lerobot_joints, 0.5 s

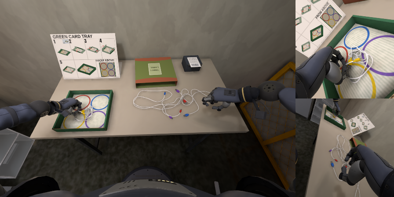R joints 54 82 -74 109 123 -41 -65, 435 -299 959, 7 16 -98, 39 90 18, 8, tips 17 30 106, 18 64 108, 6 43 74, -10 40 66, -21 39 60. L joints 61 76 -101 95 58 -17 26, 484 417 827, 0 0 -100, -97 26 0, 0, tips 18 -41 107, 19 -54 108, 6 -44 65, -10 -42 58, -21 -41 52. Torso joints 763. Base. Head 0 54. Camera 123 0 1464, 58 0 -81, 0 -100 0
{"right_j1.pos": 53.7, "right_j2.pos": 82.4, "right_j3.pos": -74.3, "right_j4.pos": 109.0, "right_j5.pos": 122.8, "right_j6.pos": -41.3, "right_j7.pos": -65.0, "right_grip.pos": 9, "right_thumb_x.pos": 17.4, "right_thumb_y.pos": 30.4, "right_thumb_z.pos": 105.9, "right_index_x.pos": 17.9, "right_index_y.pos": 63.6, "right_index_z.pos": 107.5, "right_middle_x.pos": 6.2, "right_middle_y.pos": 43.5, "right_middle_z.pos": 74.2, "right_ring_x.pos": -9.7, "right_ring_y.pos": 40.0, "right_ring_z.pos": 65.9, "right_little_x.pos": -21.5, "right_little_y.pos": 39.1, "right_little_z.pos": 59.5, "left_j1.pos": 61.4, "left_j2.pos": 76.0, "left_j3.pos": -100.5, "left_j4.pos": 95.3, "left_j5.pos": 58.1, "left_j6.pos": -17.1, "left_j7.pos": 26.0, "left_grip.pos": 0, "left_thumb_x.pos": 18.2, "left_thumb_y.pos": -40.9, "left_thumb_z.pos": 106.8, "left_index_x.pos": 19.3, "left_index_y.pos": -53.8, "left_index_z.pos": 108.2, "left_middle_x.pos": 6.3, "left_middle_y.pos": -44.3, "left_middle_z.pos": 64.8, "left_ring_x.pos": -10.4, "left_ring_y.pos": -41.7, "left_ring_z.pos": 57.6, "left_little_x.pos": -21.5, "left_little_y.pos": -40.9, "left_little_z.pos": 52.3, "t1.pos": 762.7, "forward.pos": 0.0, "left.pos": 0.0, "turn_left.pos": 0.0, "pan.pos": 0.0, "tilt.pos": 54.3}

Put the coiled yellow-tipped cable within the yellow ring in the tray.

{"right_j1.pos": 53.7, "right_j2.pos": 82.5, "right_j3.pos": -74.3, "right_j4.pos": 109.0, "right_j5.pos": 122.8, "right_j6.pos": -41.3, "right_j7.pos": -64.9, "right_grip.pos": 8, "right_thumb_x.pos": 17.7, "right_thumb_y.pos": 30.7, "right_thumb_z.pos": 106.7, "right_index_x.pos": 17.9, "right_index_y.pos": 63.6, "right_index_z.pos": 107.2, "right_middle_x.pos": 6.1, "right_middle_y.pos": 43.1, "right_middle_z.pos": 73.8, "right_ring_x.pos": -9.7, "right_ring_y.pos": 40.8, "right_ring_z.pos": 65.4, "right_little_x.pos": -21.2, "right_little_y.pos": 39.7, "right_little_z.pos": 59.7, "left_j1.pos": 65.5, "left_j2.pos": 73.7, "left_j3.pos": -104.0, "left_j4.pos": 89.9, "left_j5.pos": 101.1, "left_j6.pos": -17.0, "left_j7.pos": -26.2, "left_grip.pos": 0, "left_thumb_x.pos": 17.9, "left_thumb_y.pos": -45.2, "left_thumb_z.pos": 104.4, "left_index_x.pos": 19.6, "left_index_y.pos": -48.8, "left_index_z.pos": 105.7, "left_middle_x.pos": 6.3, "left_middle_y.pos": -43.8, "left_middle_z.pos": 65.2, "left_ring_x.pos": -10.5, "left_ring_y.pos": -41.9, "left_ring_z.pos": 57.3, "left_little_x.pos": -20.7, "left_little_y.pos": -40.1, "left_little_z.pos": 53.1, "t1.pos": 762.7, "forward.pos": 0.0, "left.pos": 0.0, "turn_left.pos": 0.0, "pan.pos": 0.0, "tilt.pos": 54.3}
